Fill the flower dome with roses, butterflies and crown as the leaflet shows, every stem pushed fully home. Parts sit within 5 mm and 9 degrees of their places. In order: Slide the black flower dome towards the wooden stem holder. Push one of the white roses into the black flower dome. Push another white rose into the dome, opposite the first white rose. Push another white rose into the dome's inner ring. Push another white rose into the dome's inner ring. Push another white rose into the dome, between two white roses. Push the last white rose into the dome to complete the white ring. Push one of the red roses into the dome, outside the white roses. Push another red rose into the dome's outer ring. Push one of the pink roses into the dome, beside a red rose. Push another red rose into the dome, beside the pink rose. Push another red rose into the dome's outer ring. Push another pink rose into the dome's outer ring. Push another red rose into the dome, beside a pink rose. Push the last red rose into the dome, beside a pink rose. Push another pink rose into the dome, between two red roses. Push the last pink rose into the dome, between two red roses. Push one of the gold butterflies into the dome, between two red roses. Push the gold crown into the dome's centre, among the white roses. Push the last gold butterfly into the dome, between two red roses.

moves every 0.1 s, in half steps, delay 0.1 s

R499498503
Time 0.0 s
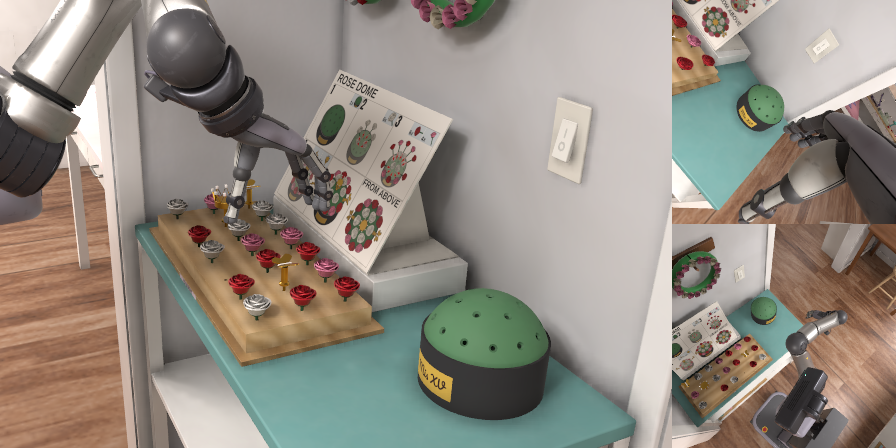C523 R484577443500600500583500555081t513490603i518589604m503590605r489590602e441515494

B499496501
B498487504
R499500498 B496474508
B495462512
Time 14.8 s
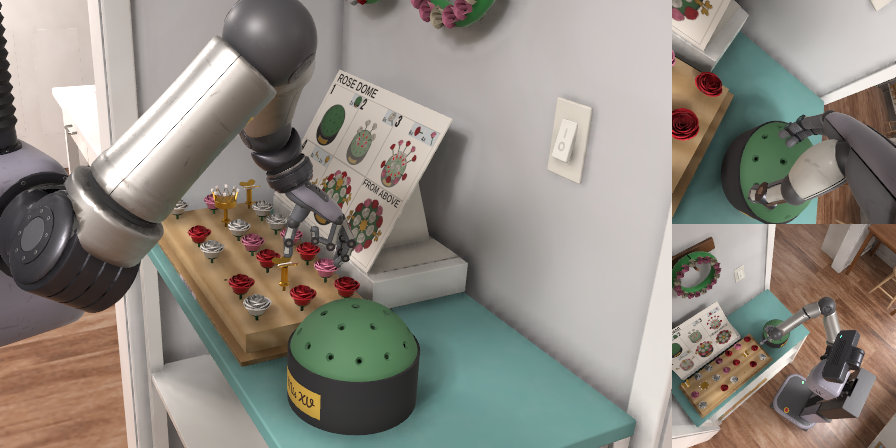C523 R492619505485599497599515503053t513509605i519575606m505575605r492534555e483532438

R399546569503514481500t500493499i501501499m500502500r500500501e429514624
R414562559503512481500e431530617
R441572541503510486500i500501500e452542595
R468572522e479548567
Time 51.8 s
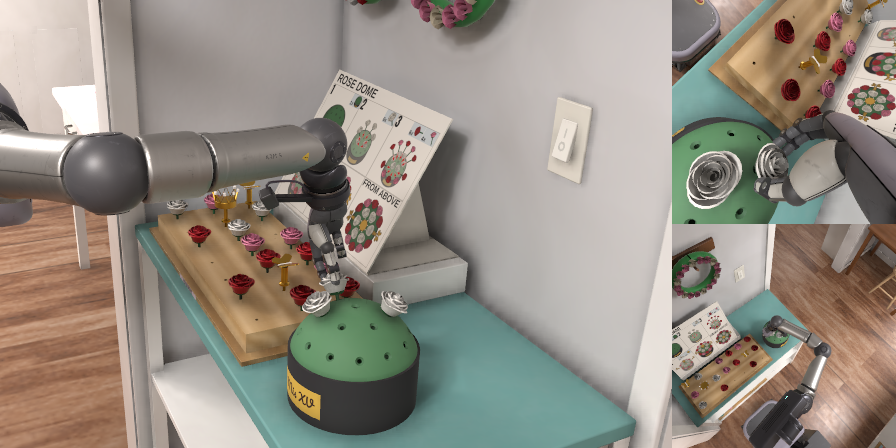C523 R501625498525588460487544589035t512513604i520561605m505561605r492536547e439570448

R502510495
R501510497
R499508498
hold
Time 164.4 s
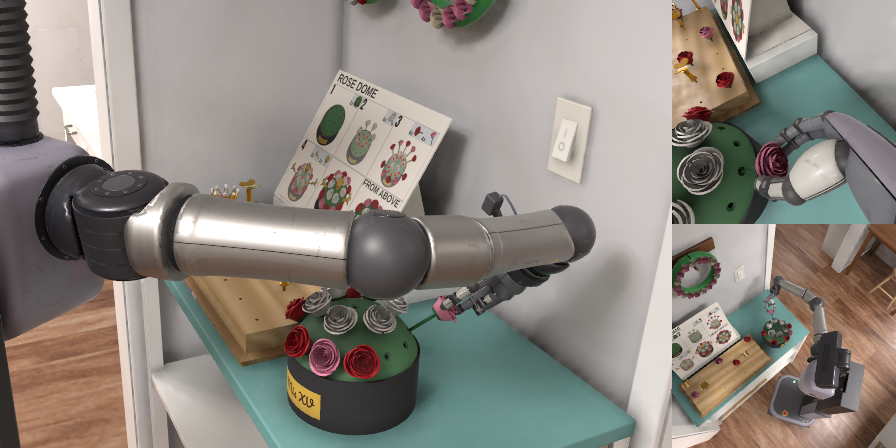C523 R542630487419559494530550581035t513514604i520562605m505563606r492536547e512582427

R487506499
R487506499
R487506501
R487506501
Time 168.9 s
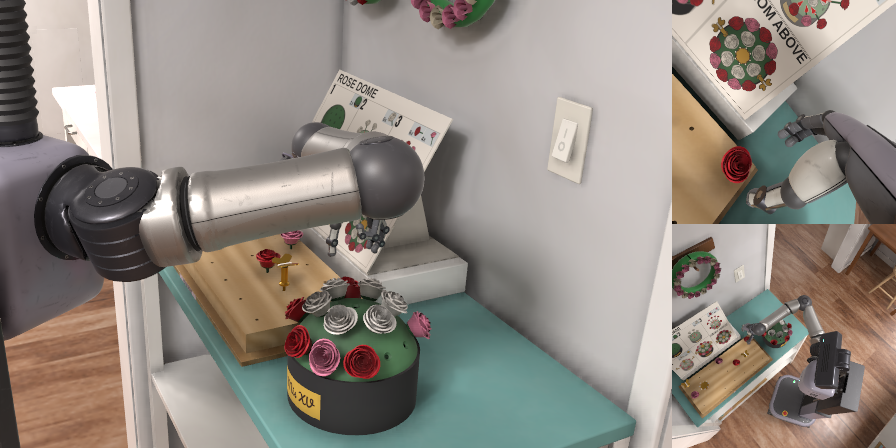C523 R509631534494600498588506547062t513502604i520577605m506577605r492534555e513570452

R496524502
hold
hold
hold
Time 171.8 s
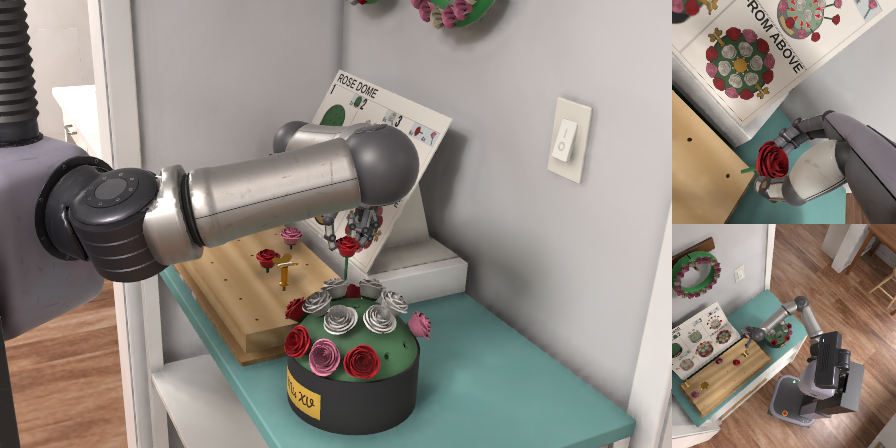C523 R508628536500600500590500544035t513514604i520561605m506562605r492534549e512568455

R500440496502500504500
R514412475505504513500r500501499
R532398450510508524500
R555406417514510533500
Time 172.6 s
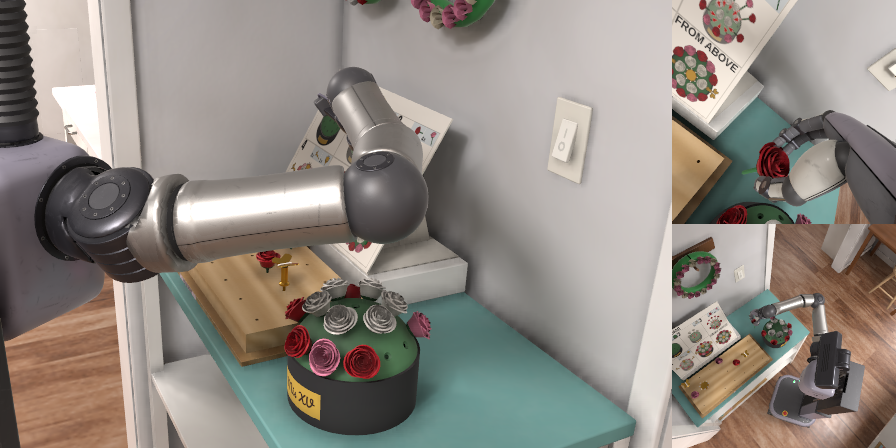C523 R520605517476596512591518539035t513514604i520561605m505562605r492536547e511570427

R582504372513510538500
R582518372511510539500
R582530372511510539500
R576544374509510539500e472534453
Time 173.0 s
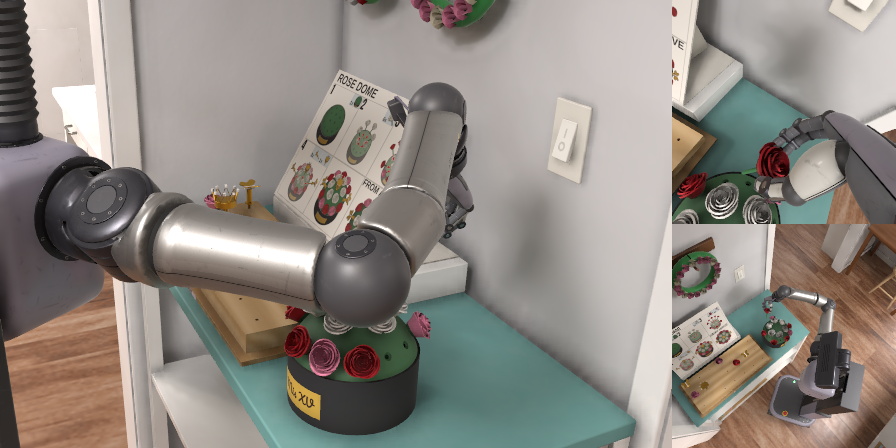C523 R534605494455586522586536535035t513514604i520561605m505562605r492536547e505583409

R568558380510508541500
R546580395511508543500
R520596421511508543500
R487590462508506531500
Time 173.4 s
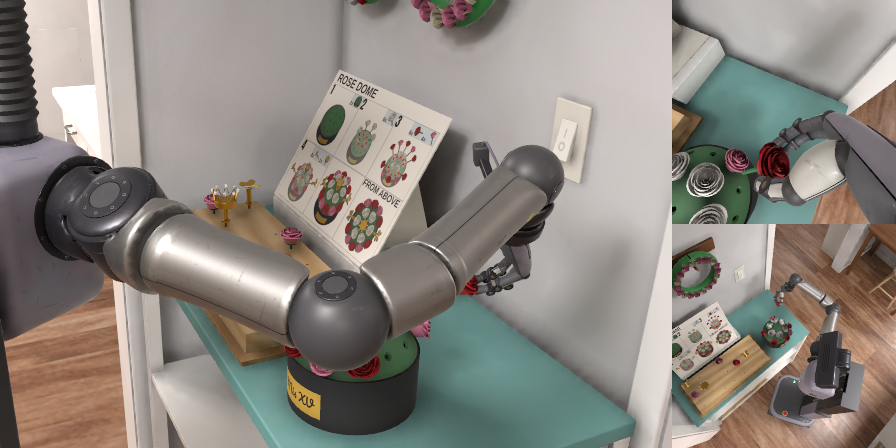C523 R546614472435570531576555534035t513514604i520561605m505562605r492536547e501588402

R462568498502504516500
R464536512
R479514511
hold
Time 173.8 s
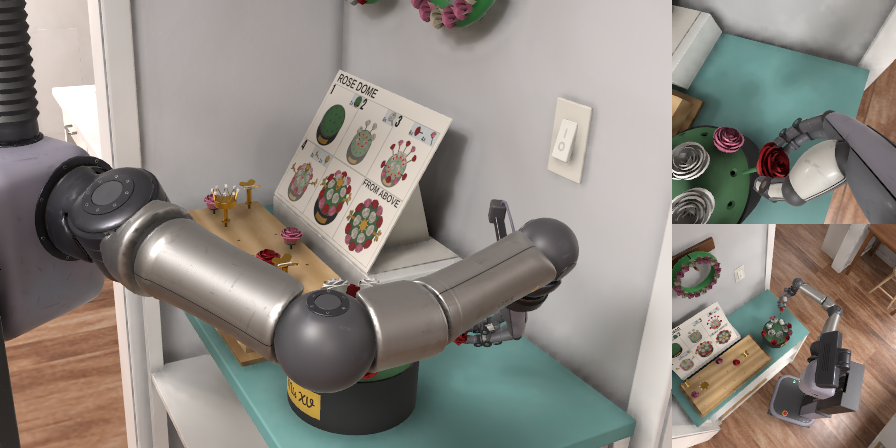C523 R543627468427559535569564534035t513514604i520561605m505562605r492536547e498591399

hold
hold
R498498501
hold
hold
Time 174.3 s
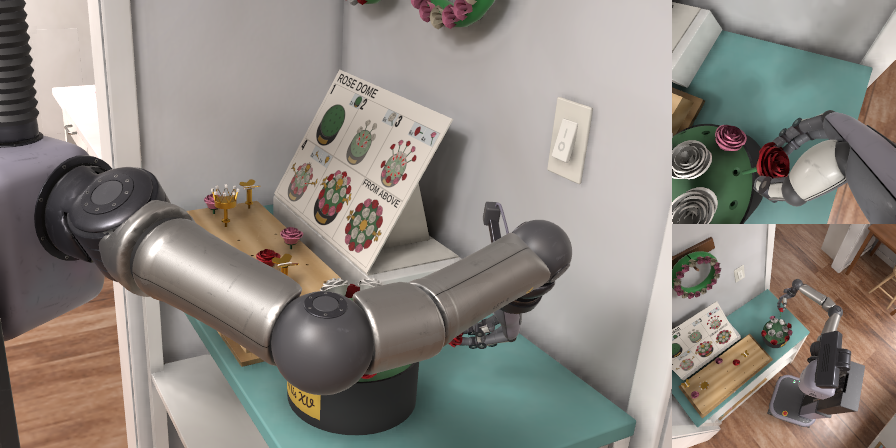C523 R541628469427559535569564534035t513514604i520561605m505562605r492536547e497591399

R499498503
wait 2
R497498503
R494500507503502501500
R491502510
R489504509503502501500
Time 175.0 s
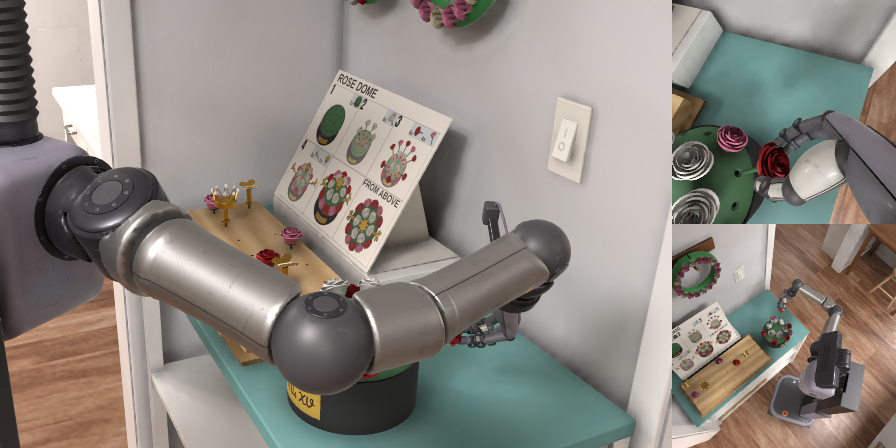C523 R541628469427559536569564534035t513514604i520561605m505562605r492536547e497591399

R488506507
R488506507
R490508506
R490508506
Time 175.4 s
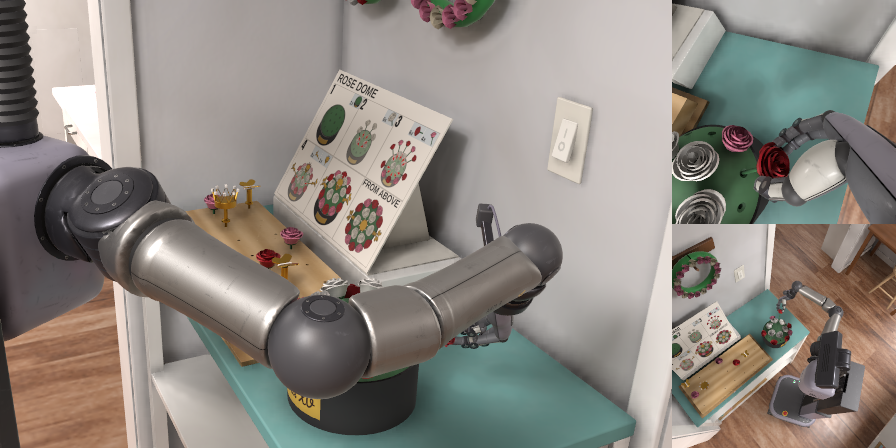C523 R539629471427558537569564534035t513514604i520561605m505562605r492536547e497592398

R489508505t499512498r500501500
R487506505
R487506505
R488506507
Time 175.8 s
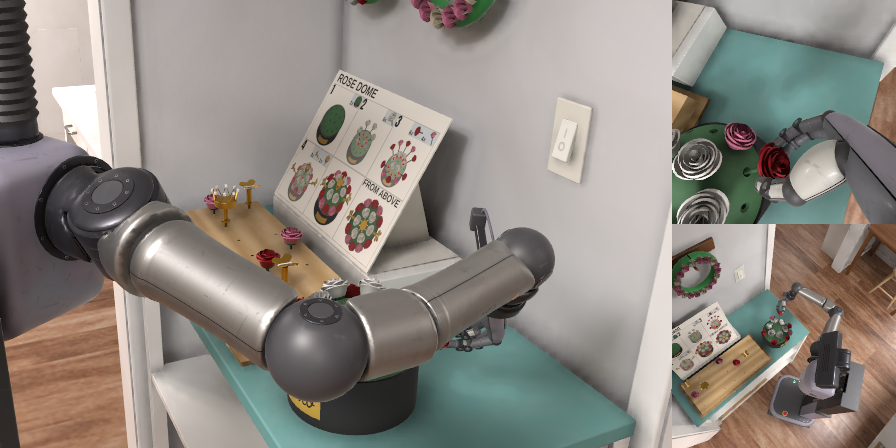C523 R538631471427558537569564534035t512514604i520561605m505562605r492536547e496592397

R490506506
R490506506
R490506506
R488508507t502511498
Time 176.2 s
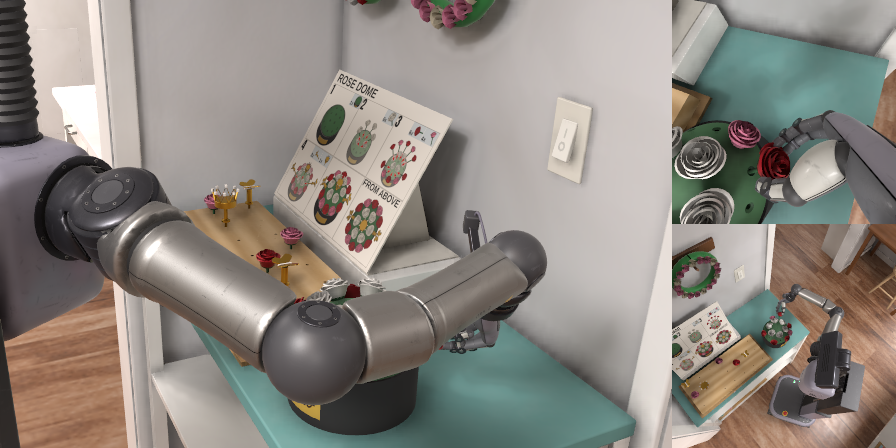C523 R536632472427558537569564534035t511514604i520561605m505562605r492537547e496593397

R488508507
R489506505
R489506505
R489506505
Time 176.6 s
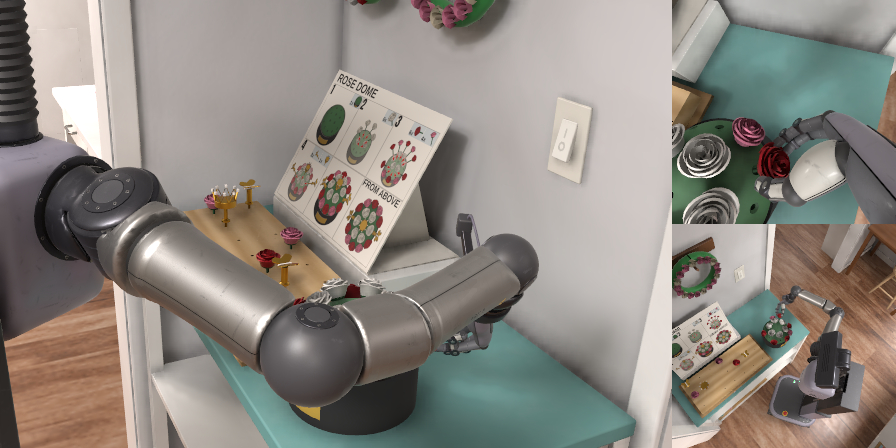C523 R534634473427558537569564534035t513514604i520561605m505562605r492537547e495593396

R488508507
R488508507
R488506507
R488506507
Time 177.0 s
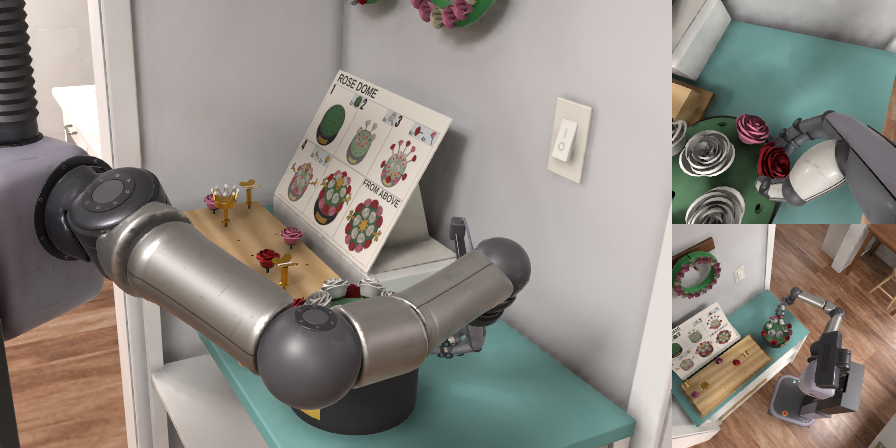C523 R532635474427558537569564534035t513514604i520561605m505562605r492537547e494593396

R490506506
hold
R494502502
hold
R499498503
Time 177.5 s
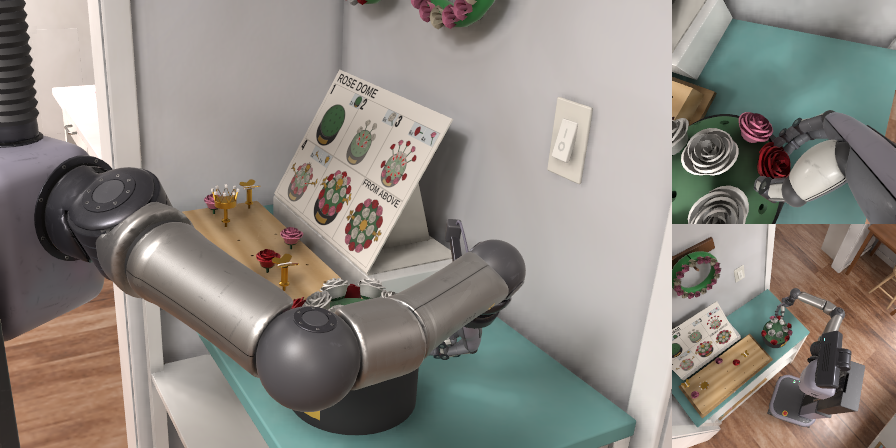C523 R531636475428558537569564534035t513514604i520560605m505562605r492537547e494593396

hold
hold
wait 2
R496500502
Rt500508499i499497499m501497499
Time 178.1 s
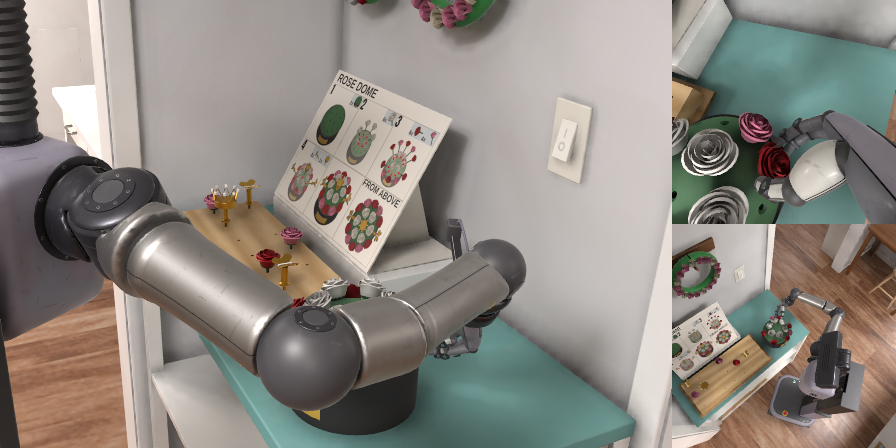C523 R531636475427558537569564534035t513514604i520560605m505562605r492537547e494593396

Rt500502500i500499500m500499500
Rt500499500i500501500m500501500
Rt500498500i500502500m499502500
Rt500497500i500504500m500504500
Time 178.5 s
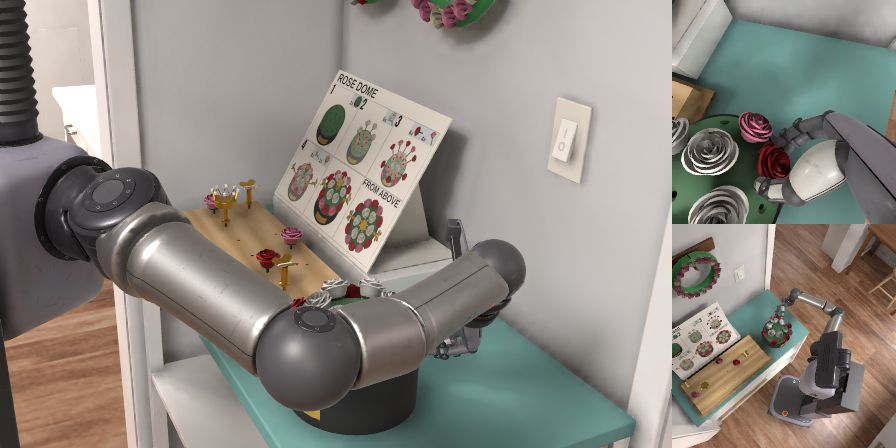C523 R531636475427558537569564534036t513513604i520561605m505563605r492537547e494593396

R496500502t500495500i500507500m500506500r500500501
R504496498t500489500i500513500m500512500r500499504
R522480491t500492500i500511500m500510500r500497505
R534458493501498493500r500498506
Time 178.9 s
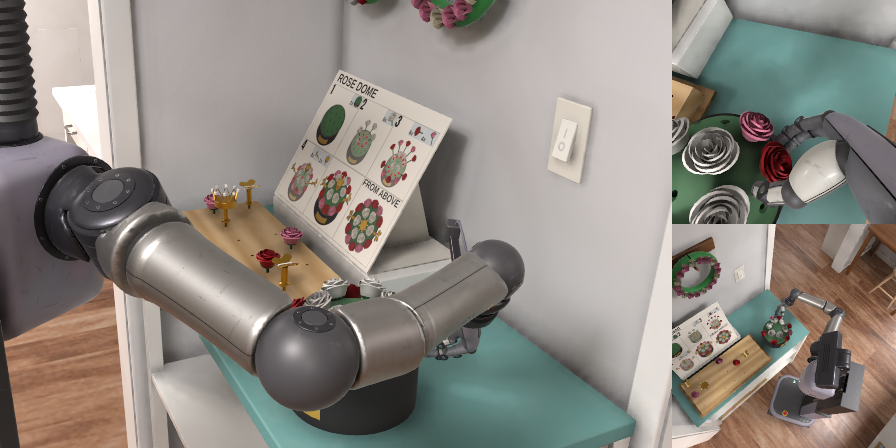C523 R531636475427558537569564534046t513509604i520567605m505568605r492536547e494593396

R522434517504490477500
R496424549504484462500r500500503
R460430583502480456500r500500502
R432444605502478458500
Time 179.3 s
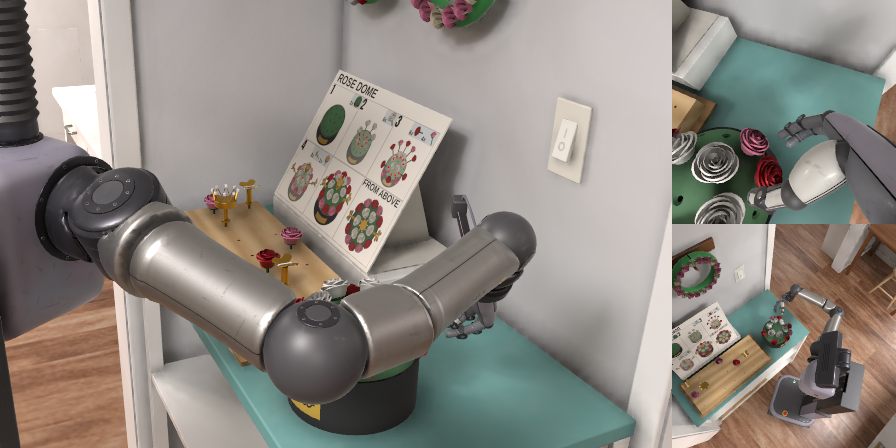C523 R536628475431563536572558537061t513502604i520576605m505576605r492534554e496592397

R416460618501478461500
R411472620501480465500
R408480619500480468500
R405486618500480468500
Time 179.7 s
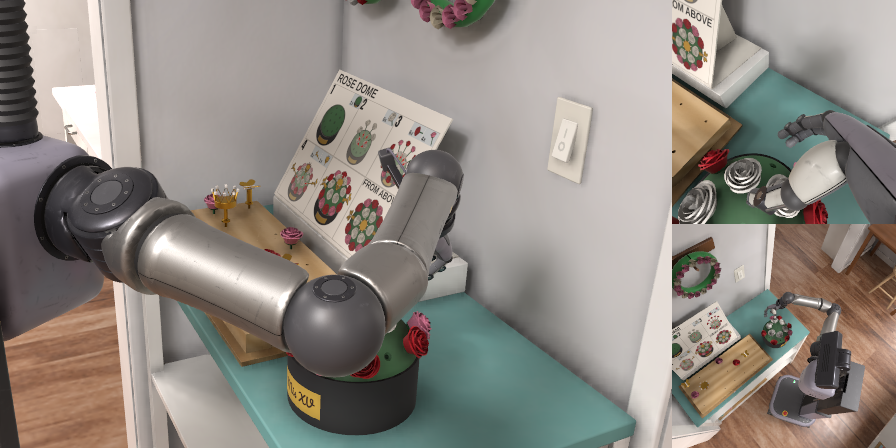C523 R523619496448581527580535549062t513502604i520576605m505577605r492534555e501588403

R405490618498478468500
R405494618499478470500
R405500618497478471500
R405504618497478471500
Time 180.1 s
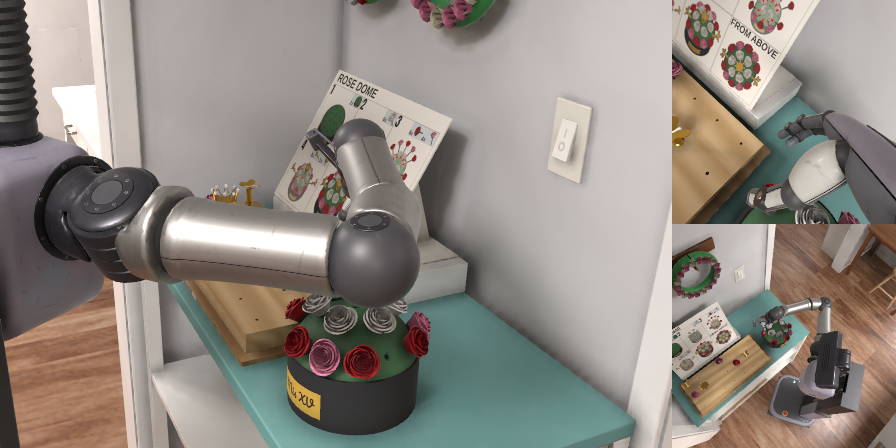C523 R507617518462590519578521559062t513502604i520576605m505577605r492534555e510578419

R405510618497478471500
R405516618494478470500e494456662
R405526616492476469500
R407536611492474469500
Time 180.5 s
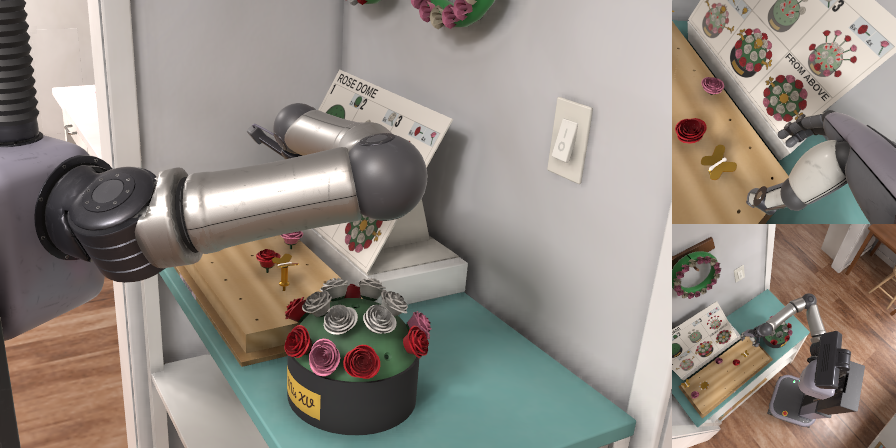C523 R493619536474596513573510568062t513502604i520576605m505577605r492534555e512567447

R416554601490472470500
R430570582491474471500
R453576554494482479500e461524589
R476568527495488487500e478532552
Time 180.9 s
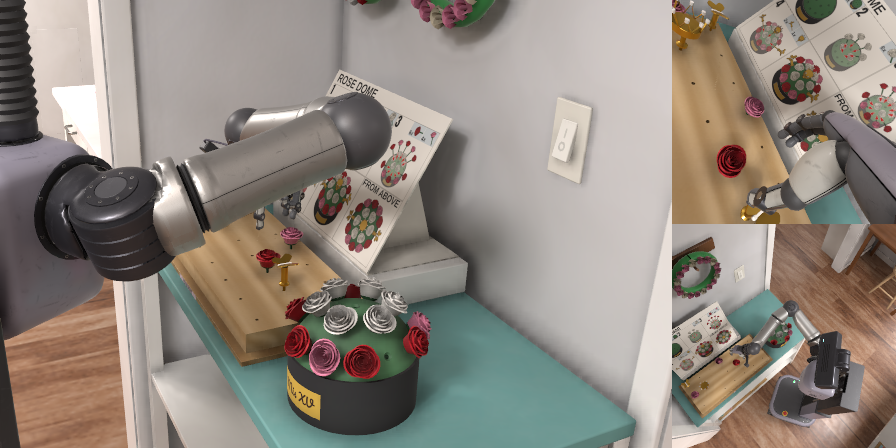C523 R476628557494600503560502580062t513502604i520576605m505577605r492534555e504564475

R492542507
R498518501
hold
hold
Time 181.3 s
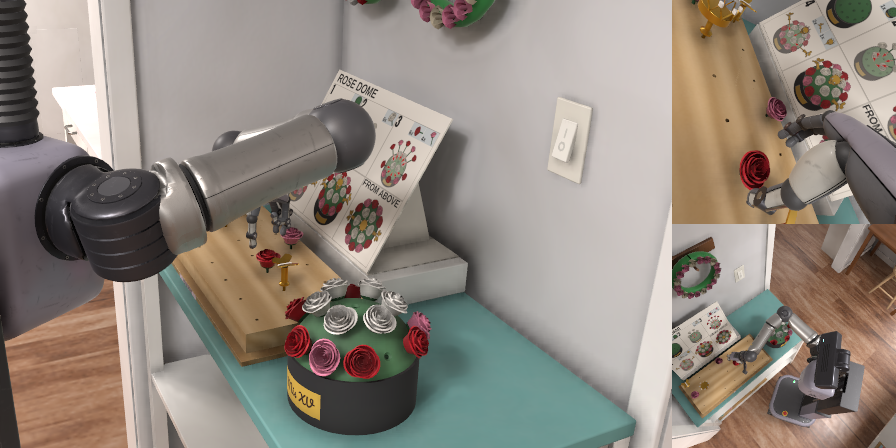C523 R474637561499600500556500583062t513502604i520576605m505577605r492534555e501568482

hold
hold
hold
R499500498
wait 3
R499516498501500497500t500505500i500496500m500495500
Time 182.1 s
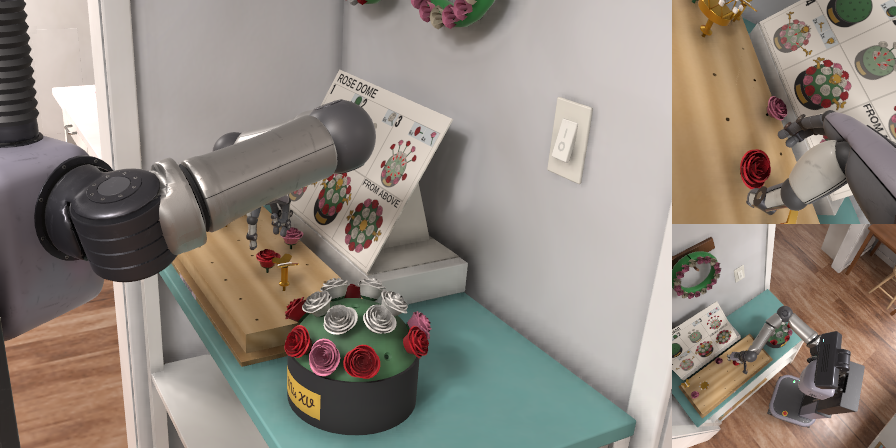C523 R474638561499600500556500583062t513502604i520576605m505577605r492534555e502568482

R499532498t500506500i500497500m500498500
R497540499t500504500i500496500m500497500
R498534501t500505500m500498500
R497522499t500500501
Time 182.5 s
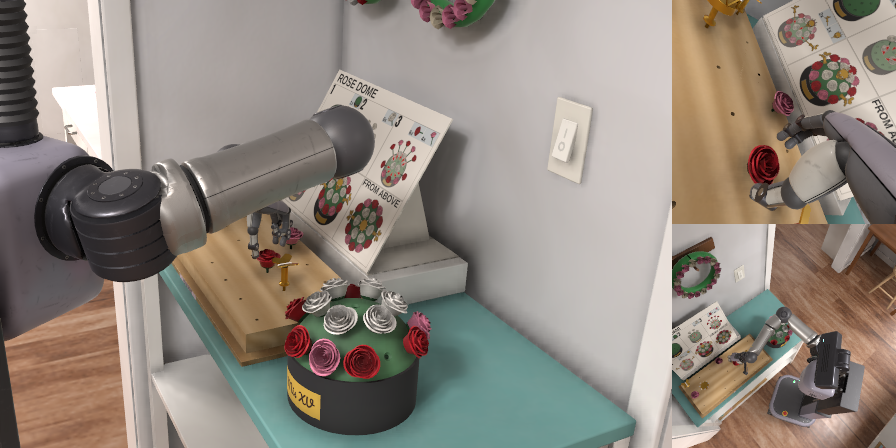C523 R474643561500600501556499583053t513507604i520572605m505573605r492534555e501570483

hold
Rt500499500
hold
R498498501
Rt500503500i500495500m501496500
R498500501498500501500t500505500m501495500
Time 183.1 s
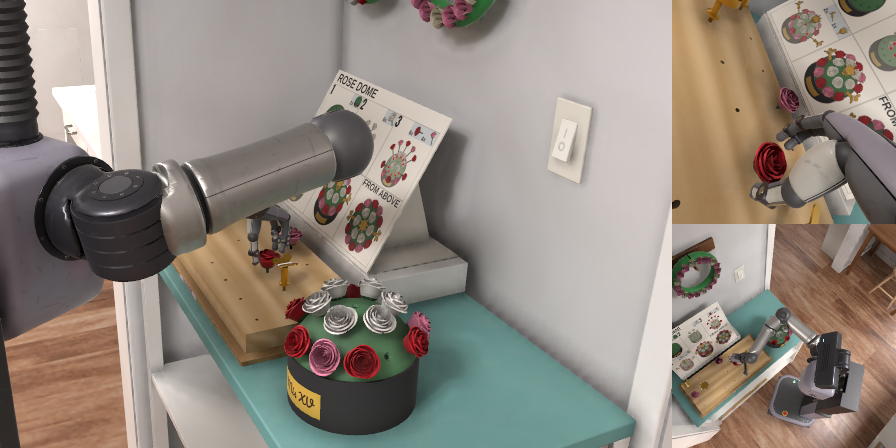C523 R474645560500600501556499583052t513507605i520571605m505572605r492534555e501572483

R498502501t500505500i500495500m500495500
Rt500504500i500495500m500495500
R498502501t500504500i500495500m500495500
Rt500504500i500495500m500495500
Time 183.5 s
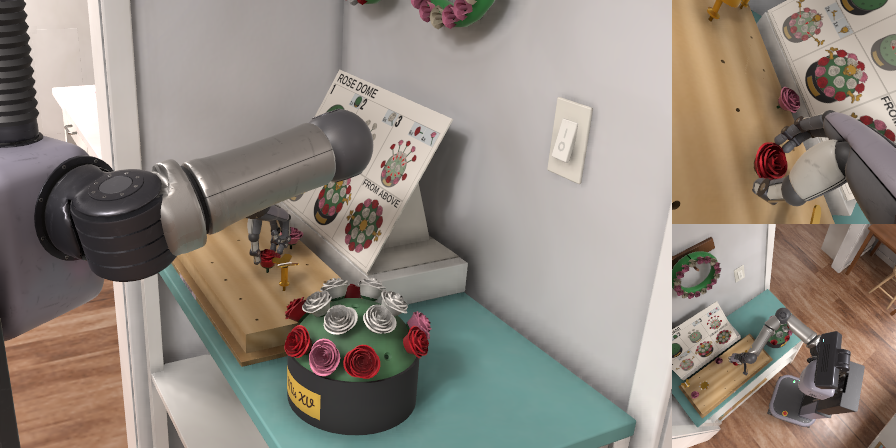C523 R474646561500600500556500583041t513512605i520565605m505566605r492534555e501572484

Rt500499500i499500500m500495500
Rt500503500i500499500m500499500
R498498501t500508499i500497499m500499499r500500499
R498488501t500512498i500495499m500498499r500500497
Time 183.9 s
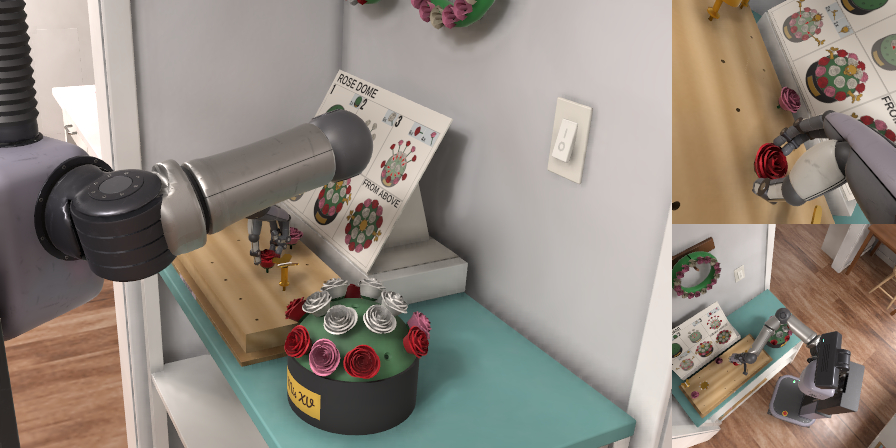C523 R474646561500600500556500583038t513512605i520563605m505562605r492534555e501572484

R497474499t500508499i499497500
R497450499t501508499i499495500m500495499
R497430499r500500498e504470483
R497420499t501508499r500500498e503466481
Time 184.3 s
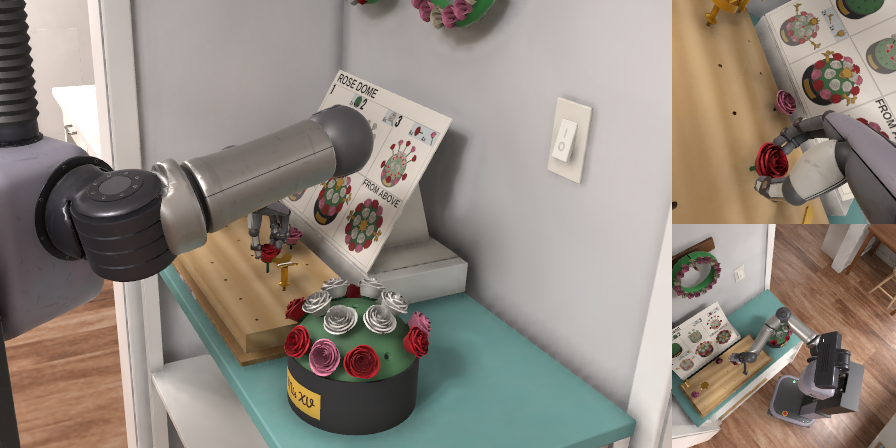C523 R474643561500600500556500583036t512514604i520563605m505564605r492534553e501570483

R497422499e503468481
R500446500t501509499r500500498
R498472501r500500498
Rt501510499r500500498
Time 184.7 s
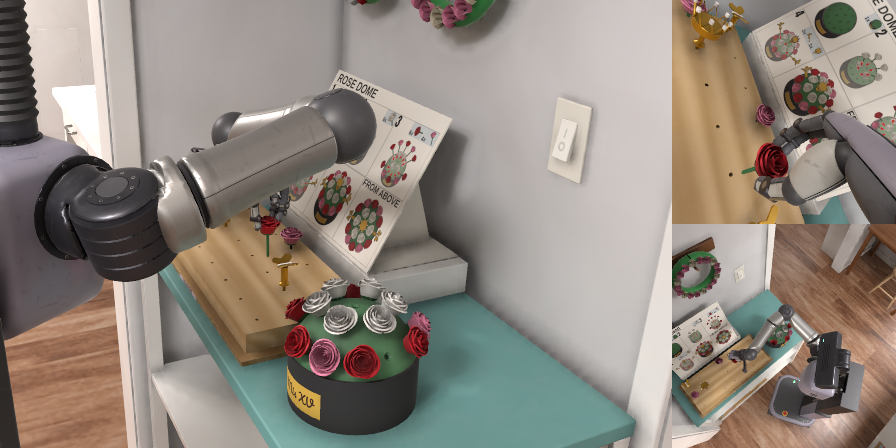C523 R474629561500600500556500583036t513514604i520562606m505563605r492534550e502564480

Rr500501498
hold
R497496499i499494499
R503474497497500503500t501511498r500501499
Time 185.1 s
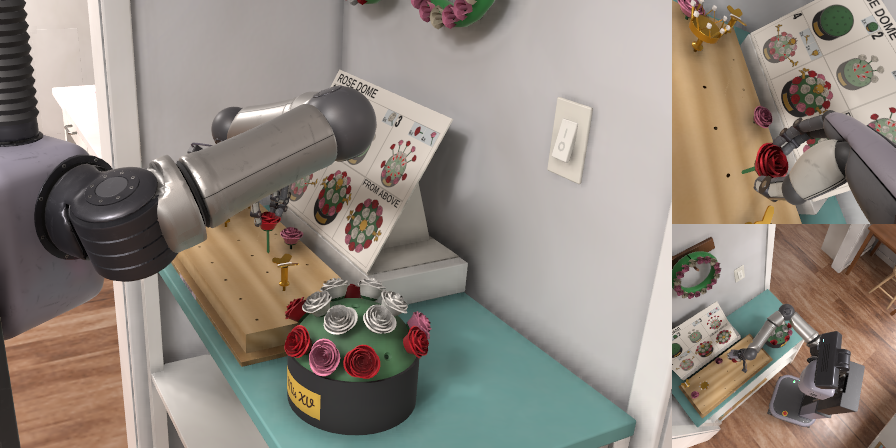C523 R474628561500600500556500583036t513514605i520562606m505563605r492535548e501564480

R511450491495500509500m500495499
R541436475488500518500
R574440455483500526500e535498427
R603456439479500532500e543514414
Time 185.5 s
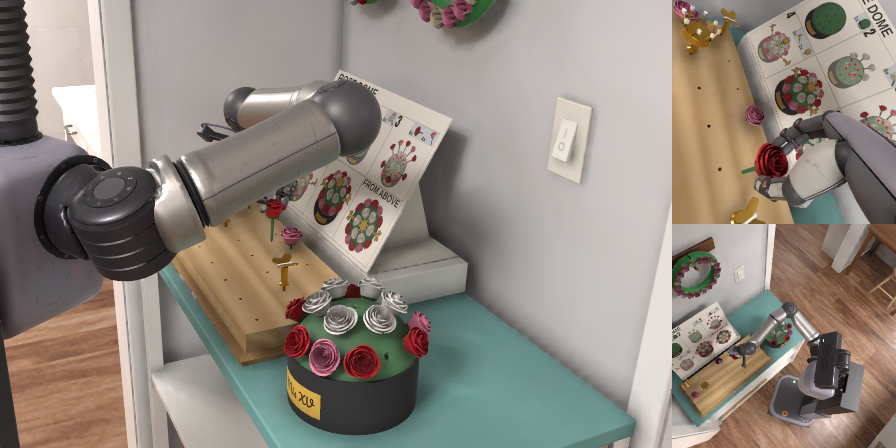C523 R476621559495600496556506583036t513514604i520562606m505563605r492536547e503561476

R616476429477500533500m500494499e541528414
R622490427479500532500
R621498425480500530500
R621502425480500530500
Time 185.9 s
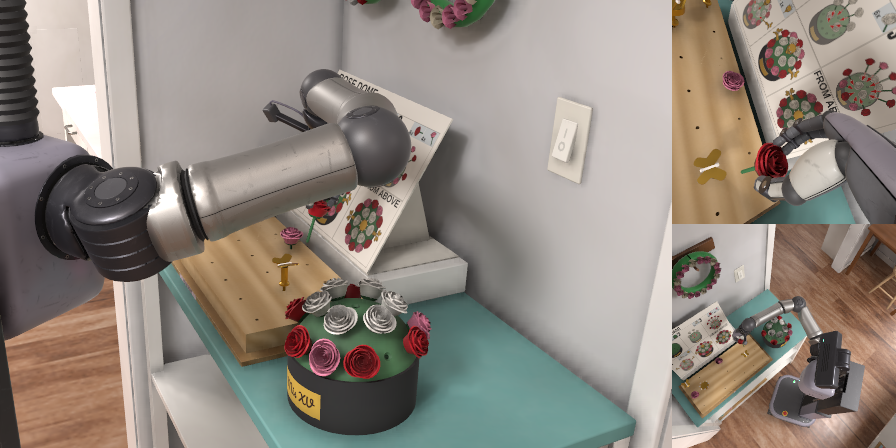C523 R499615545472594482552530580036t513514604i520562606m506563605r492536547e510565461

R620506423480500530500e513528462
R619510421480498530500e510530477
R619514420480498530500e506530489
R616518419478500531500
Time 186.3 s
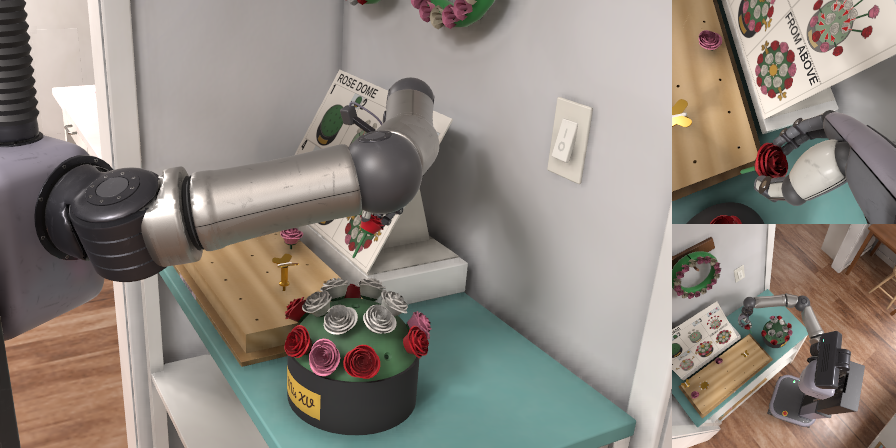C523 R520616530455584471544549575036t513514604i520562606m506563605r492536547e513570453

R610522414479500532500
R594532412477500533500
R572542411477500533500
R529546423481500527500
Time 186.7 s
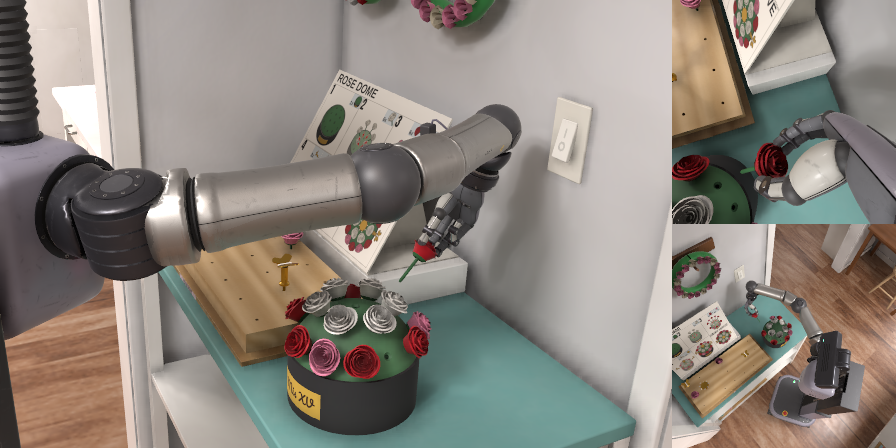C523 R539621514439568460531567567036t513514604i520562606m506563605r492536547e513574456

R492544443487500516500
R478528466
hold
R492500497500500500500
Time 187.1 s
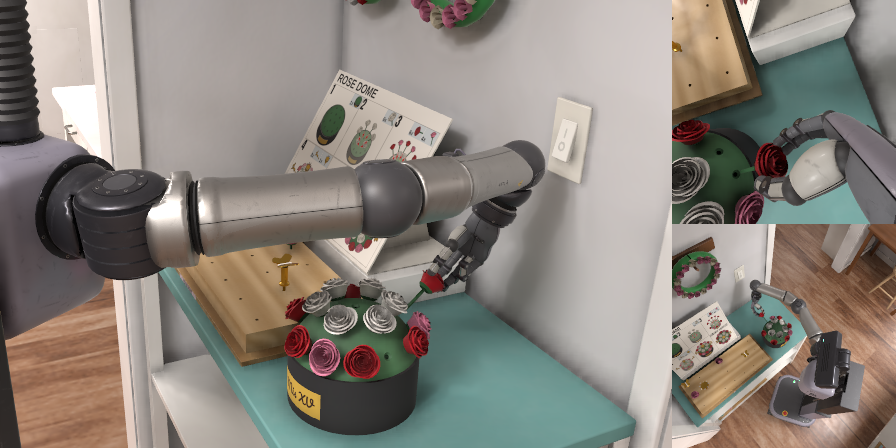C523 R539628504432559456524575562036t513514604i520562606m506563605r492536547e513578456

hold
hold
hold
R495500498
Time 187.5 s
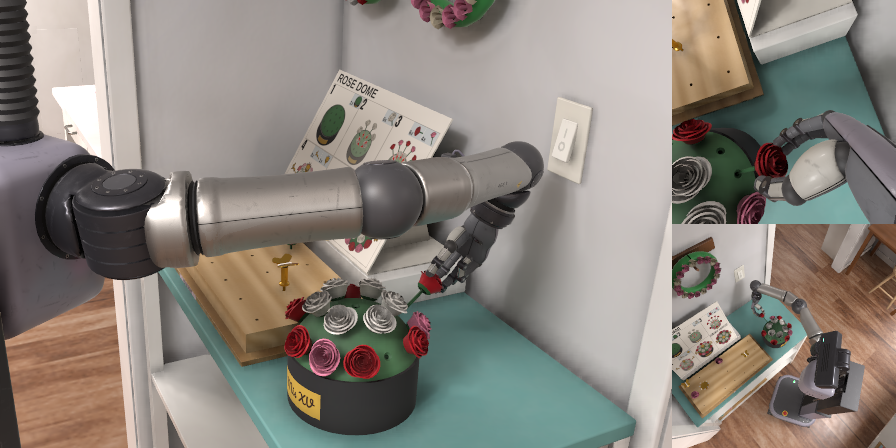C523 R539628505432559456524575562036t513514604i520562606m506563605r492536547e513578455

R492504497
R489506494
R489506494
R487506494
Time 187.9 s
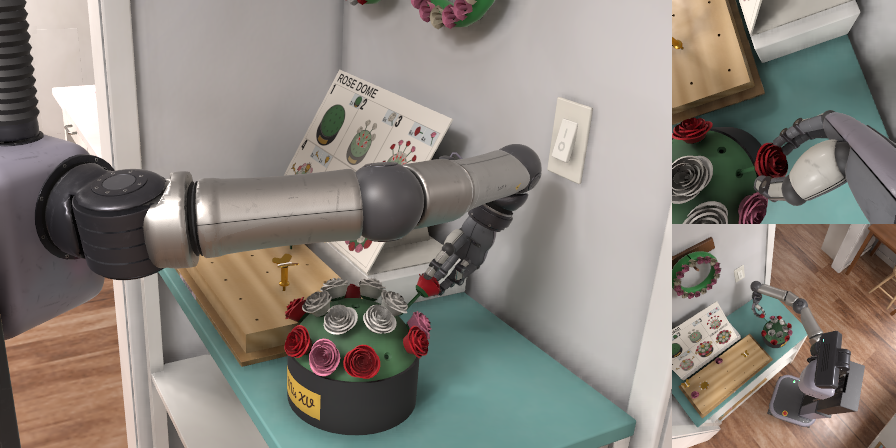C523 R538629504432559456524575562036t513514604i520562606m506563605r492536547e514579453

R487506494
R489506494
R489506494
R489506494
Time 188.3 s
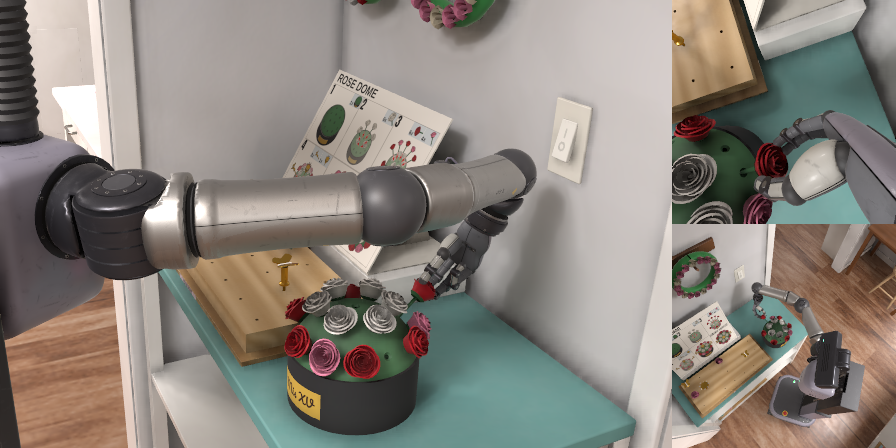C523 R536630503432559456524575562036t513514604i520562606m506563605r492536547e514579451

R488506492
R489506494
R489506494
R489506494
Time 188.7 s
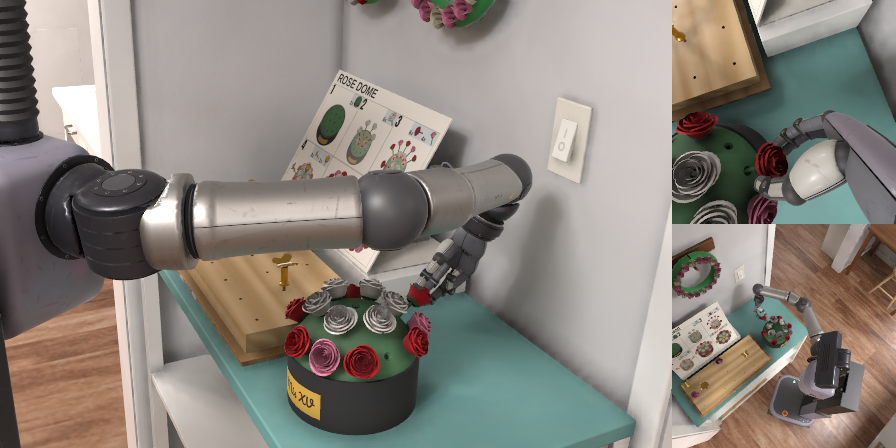C523 R535632502432559456524575562036t513514604i520562606m506563605r492536547e514579448

R489506494e500508483
R487506494e500510483
R489506494
R489506494
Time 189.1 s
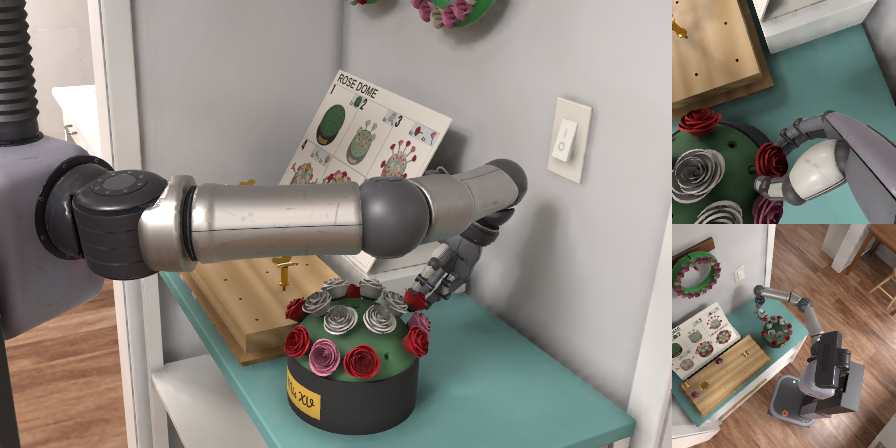C523 R533633501432559456524575562036t513514604i520562606m506563605r492536547e514580446

R489506494
R487506494
R489506494
R489506494
